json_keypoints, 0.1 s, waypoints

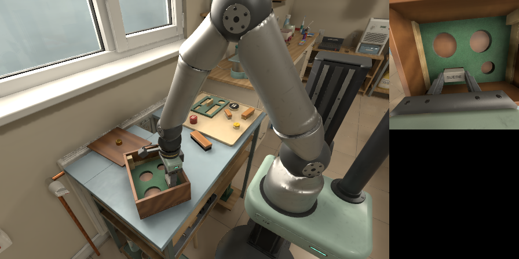R 169 -365 46, 6 -4 -100, -50 -86 0, 49. Base. Camera 515 -13 625, -66 -46 -60, -57 82 -1
{"arm": {"points": [161.5, -360.6, 166.1, 186.5, -335.6, 46.4, 151.8, -395.1, 46.5]}, "base": [0.0, 0.0, 0.000]}

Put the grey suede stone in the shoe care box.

{"arm": {"points": [162.2, -361.0, 162.1, 184.6, -340.3, 42.3, 155.0, -391.1, 42.5]}, "base": [-0.5, 0.0, 0.000]}
